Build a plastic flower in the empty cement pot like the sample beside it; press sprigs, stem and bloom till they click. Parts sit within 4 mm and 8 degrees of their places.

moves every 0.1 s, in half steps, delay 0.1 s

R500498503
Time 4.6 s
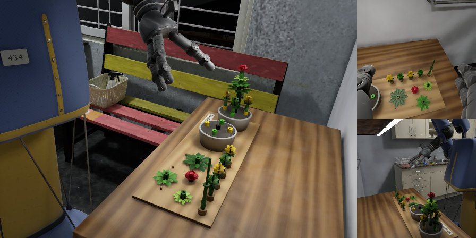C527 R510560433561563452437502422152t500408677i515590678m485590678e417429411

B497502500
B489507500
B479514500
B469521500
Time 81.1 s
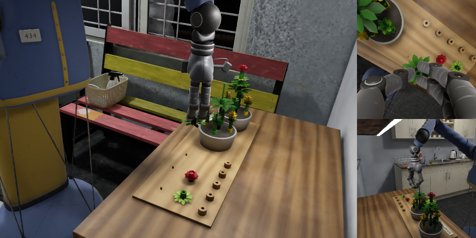C527 R520593450501600500510500400001t500486677i515510678m485510678e418470418

R541428559
R540430558
R535438550
R530448541
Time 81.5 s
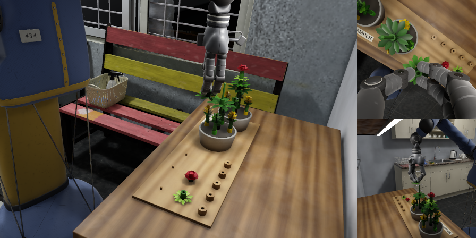C527 R529578462501600500510500400001t500487677i515510678m485510678e423463431

R519464528
R510478520
R506490509
hold
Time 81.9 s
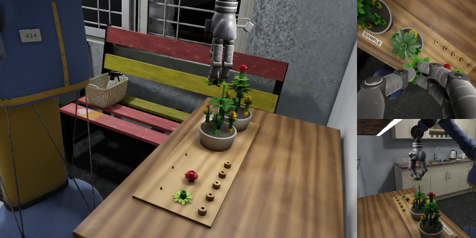C527 R533571468500600500510500400001t500487677i515510678m485510678e425461439

hold
hold
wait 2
R498498503
hold
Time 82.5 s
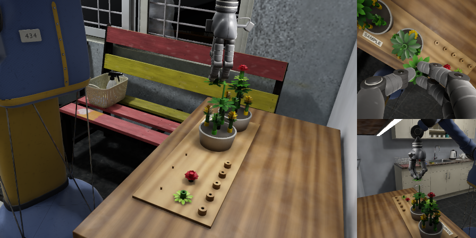C527 R533571467501600500510500400001t500487676i515510678m485510678e425461439

hold
hold
R510498517
R524498532
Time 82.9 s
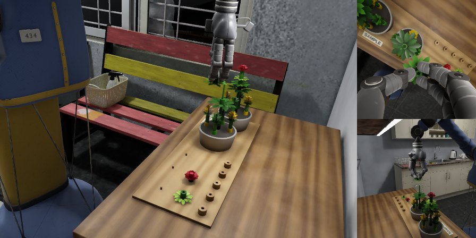C527 R533571468501600500510500400001t500487676i515510678m485510678e425461439

R532498545
R534500549
R526506539
R517512524
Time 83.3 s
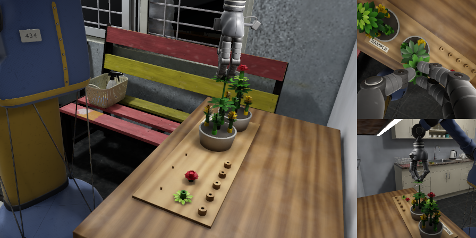C527 R541572477500600500510500400001t500487676i515510678m485510678e431463447

R507516510
R500518503
R499526502
R498536503
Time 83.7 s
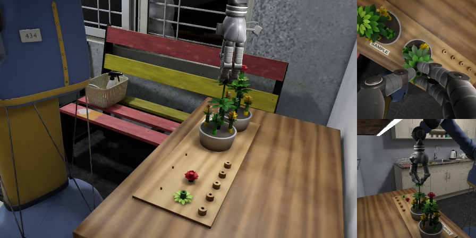C527 R542576479500600500510500400001t500487676i515510678m485510678e434465449

R498542503
R497542500
R497534500
R499522502
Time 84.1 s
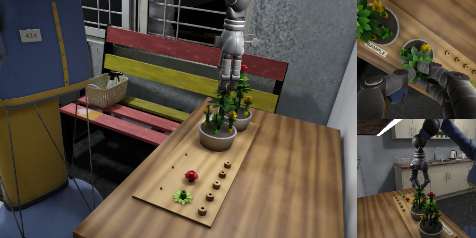C527 R542585479500600500510500400001t500487676i515510678m485510678e437470447

R498510503
hold
hold
Ri500499500m500497499
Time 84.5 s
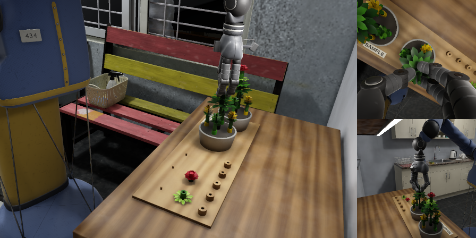C527 R542588479501600500510500400001t500487676i515510678m485510678e437472446

Rt500501500i500499500m500499500
Rt500499500i500501500m500501500
Rt500498500i500502500m500502500
Rt500496500i500504500m500503500
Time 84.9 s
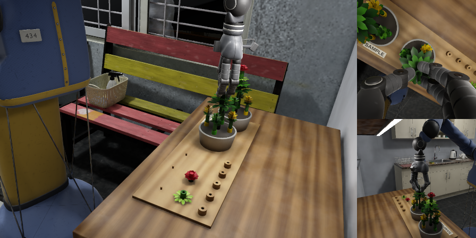C527 R542588479501600500510500400003t500486677i515511678m485511679e437472446

Rt500496500i500505500m500504500
Rt500492500i500510500m500511500
Rt500495500i500508500m500508500
Ri500505500
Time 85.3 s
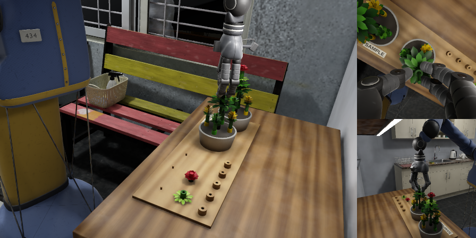C527 R542588479501600500510500400015t500480677i515518678m485518678e437472446

Rt500499500
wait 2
R494480498t500497500i500503500m500502500
R483466490
R458482472
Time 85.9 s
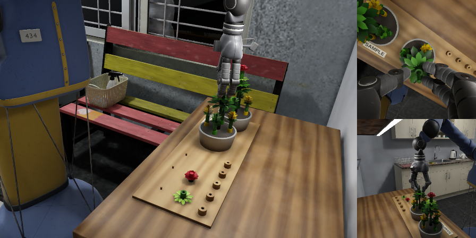C527 R542586478501600500510500400021t500477677i515521678m485521679e437471445

R435510453i500501500
R430528437
R433534429
R441538425
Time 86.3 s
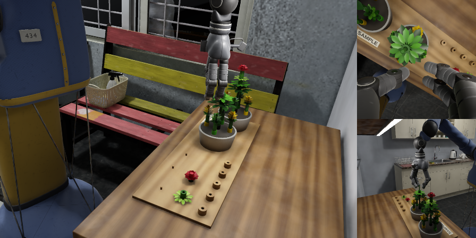C527 R530587469501600500510499400026t500475677i515523678m485523679e427468433

R448542421
R458546421e473518446
R465546418
R466546417
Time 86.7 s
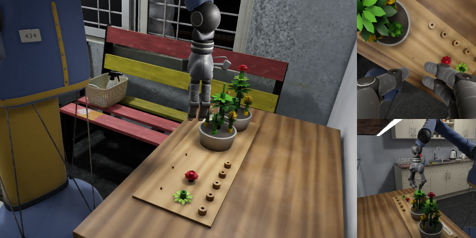C527 R518597451501600500510500400026t500475677i515523678m485523679e418470418

R466548414
R468546415
R472546416
R485548415
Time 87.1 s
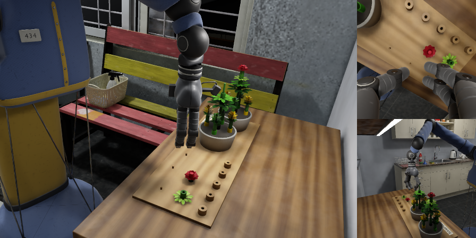C527 R511608431501600500510500400026t500475677i515523678m485523679e411475406

R500548418
R515542427
R524534443
R523522465
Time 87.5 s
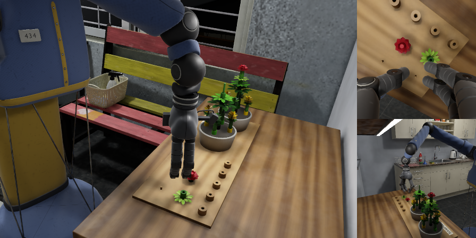C527 R510619412500600500510500400026t500475677i515523678m485523679e410483400

R518512481
hold
R502498501
hold
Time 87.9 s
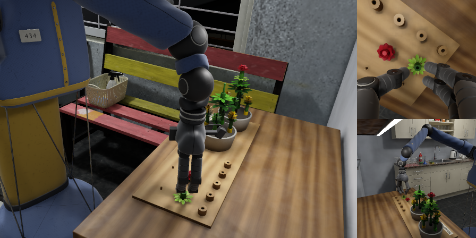C527 R514623406500600500510500400026t500475677i515523678m485523679e413487400

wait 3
R500496503
hold
hold
R500498503
hold
hold
R500508503
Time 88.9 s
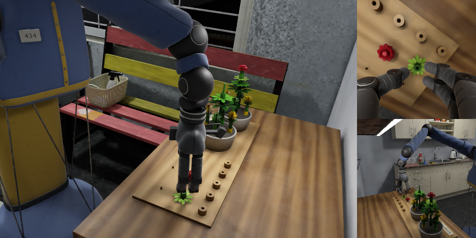C527 R514623406501600500510500400026t500475677i515523678m485523679e413487400

R499520502
R499526502
R499522502
R499518504
